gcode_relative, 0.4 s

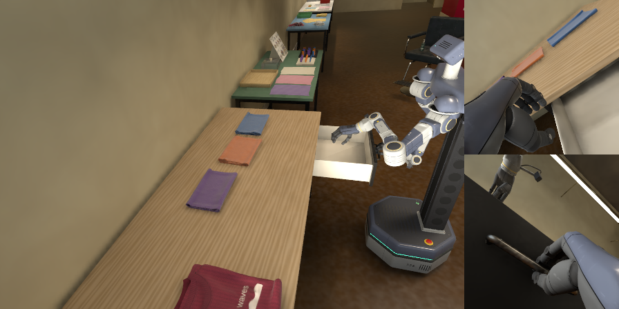R 274 -103 709, 96 1 -27, 27 0 96, 0, tips 16 39 124, 21 51 125, 6 47 123, -13 50 121, -27 58 108. L 520 104 882, 34 -1 -94, -94 0 -34, 39, tips 15 -20 124, 21 -74 126, 4 -74 125, -12 -75 122, -27 -77 109. Base. Camera 584 1703 1801, 30 -79 -54, -95 -31 -9

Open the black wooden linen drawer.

T1 G91 G1 X0.0 Y0.0 Z0.0 A0.0 B0.0 C0.0 S32.9
T1 M100 (thumb) -0.9 -24.2 -0.1
T1 M100 (index) 0.1 21.4 0.1
T1 M100 (middle) -0.2 23.6 2.0
T1 M100 (ring) -0.2 23.6 0.0
T1 M100 (little) -0.4 17.1 1.1
